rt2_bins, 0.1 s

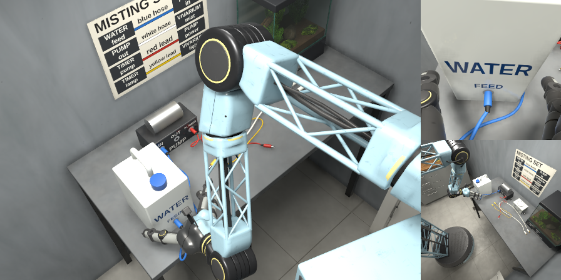R 567 359 94, 86 28 -43, 31 -95 1, 152, tips 0 -92 177, 30 125 157, 0 91 178, -30 123 159. Camera -18 392 1106, 61 -17 -78, -36 -93 -8

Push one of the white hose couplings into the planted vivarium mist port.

0 122 127 131 128 128 128 0 128 127 127 128 128 128 128 128 128 128 128 128
